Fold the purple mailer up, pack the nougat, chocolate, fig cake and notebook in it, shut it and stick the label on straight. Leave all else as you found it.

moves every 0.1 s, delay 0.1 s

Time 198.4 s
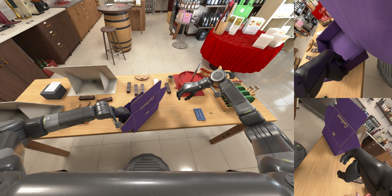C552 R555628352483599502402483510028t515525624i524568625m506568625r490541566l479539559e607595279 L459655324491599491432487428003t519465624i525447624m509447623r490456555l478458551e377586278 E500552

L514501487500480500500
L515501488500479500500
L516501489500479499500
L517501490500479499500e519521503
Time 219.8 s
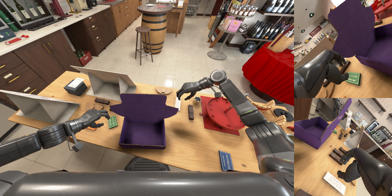C552 R555628352483598502402483510028t515525624i524568625m506568625r490541566l479539559e608594279 L435629313519594528446534423029t515476624i524432625m506431625r490460566l479461560e359562233 E500552

hold
R502504507500502498500t500494500i500506500m500506500
R504510516499505495500t500489500i500512500m500512500
R506517527498509491500t500488500i500512500m500512500
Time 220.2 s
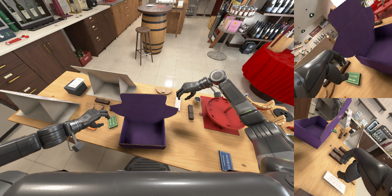C552 R556630355486599502402485513039t515520624i524574625m506574625r490541566l479539559e606594281 L435629313519594528446534423029t515476624i524432625m506431625r490460566l479461560e359562233 E500552

R507521533498511489500
R506519530498510490500
R505513521499507493500
R503506511500504496500
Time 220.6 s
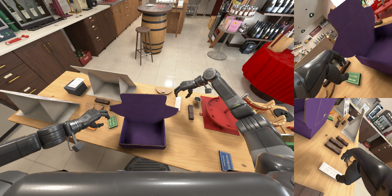C552 R559637366498600500403499526054t515512624i524581625m507582625r490541566l479539559e601593288 L435629313519594528446534423029t515476624i524432625m506431625r490460566l479461560e359562233 E500552

hold
hold
hold
hold
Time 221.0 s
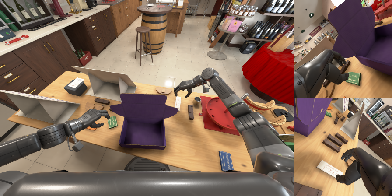C552 R559638367500600500404500527055t515512624i524582625m507582625r490541566l479539559e600593289 L435629313519594528446534423029t515476624i524432625m506431625r490460566l479461560e359562233 E500552

hold
R502500500
hold
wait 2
R500506500
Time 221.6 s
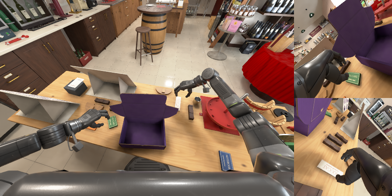C552 R559638367500600500404500527055t515512624i524582625m507582625r490541566l479539559e600593289 L435629313519594528446534423029t515476624i524432625m506431625r490460566l479461560e359562233 E500552

R500514500
R499526499
R499534499500501500500
R499537499
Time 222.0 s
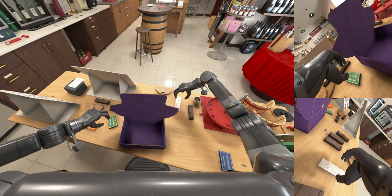C552 R559647367500600500404500528055t515512624i524582625m507582625r490541566l479539559e598596289 L435629313519594528446534423029t515476624i524432625m506431625r490460566l479461560e359562233 E500552

R500533500
R500528500
R501523500
R501517500
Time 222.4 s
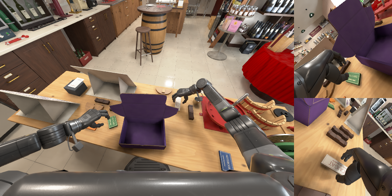C552 R559659367500600500404500528055t515512624i524582625m507582625r490541566l479539559e594600289 L435629313519594528446534423029t515476624i524432625m506431625r490460566l479461560e359562233 E500552

R501512500
R500506499
hold
hold
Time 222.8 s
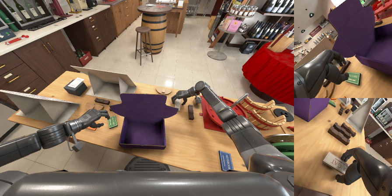C552 R559663367500600500404500528055t515512624i524582625m506582625r490541566l479539559e592601289 L435629313519594528446534423029t515476624i524432625m506431625r490460566l479461560e359562233 E500552

Rm500501501
hold
Rt500506500i500495500m500495500
Rm500495500
Ri500495501m500495500
Rt500504500i500495500m500495500
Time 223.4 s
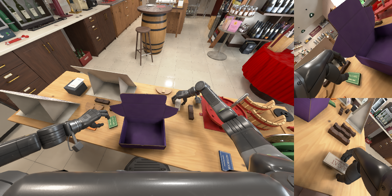C552 R559662367500600500404500528046t515517624i524577625m506578625r490541566l479539559e593601289 L435629313519594528446534423029t515476624i524432625m506431625r490460566l479461560e359562233 E500552

Ri500495500m500495500
R501500500t500503501i500494500m500495500
Rt500503500i500495500m500495500
Rt500499500i500498500m500495500
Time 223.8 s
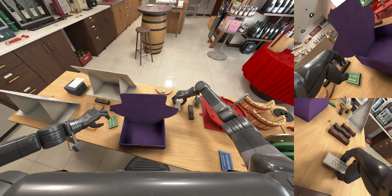C552 R559662367500600500404500528039t515519624i524573625m506573625r490541566l479539559e593601289 L435629313519594528446534423029t515476624i524432625m506431625r490460566l479461560e359562233 E500552

Rt500503499m500499499
Rt500509499i499497499m500498499r500500498l500500499
Rt501513498i499495499m500497499r500500497l500500497
Rm500496499r500500497l501500497
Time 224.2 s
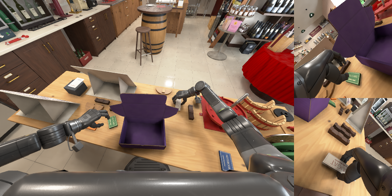C552 R559662367500600500404500528036t515521624i524571625m507572625r490541564l479540558e593601289 L435629313519594528446534423029t515476624i524432625m506431625r490460566l479461560e359562233 E500552

Rt501512498i499493499m500494498r500500497
Rr500500497l501501498
Rr500500497l500500498
hold
